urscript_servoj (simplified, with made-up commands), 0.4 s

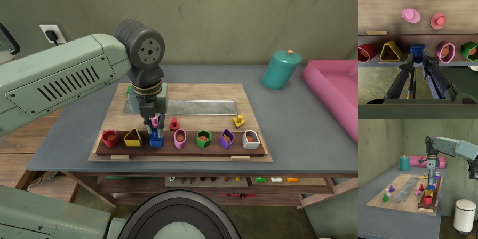R joints -88 109 64 134 58 94 -50, 515 72 923, 0 0 -100, -2 -100 0, 17. Torso joints 571. Base. Head 0 50. Camera 233 0 1296, 65 0 -76, 0 -100 0
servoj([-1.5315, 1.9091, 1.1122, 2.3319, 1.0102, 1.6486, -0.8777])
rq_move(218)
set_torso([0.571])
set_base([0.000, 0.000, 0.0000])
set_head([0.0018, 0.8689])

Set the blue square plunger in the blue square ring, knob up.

servoj([-1.5316, 1.9069, 1.1173, 2.3362, 1.0155, 1.6444, -0.8791])
rq_move(186)
set_base([0.000, 0.000, -0.0001])
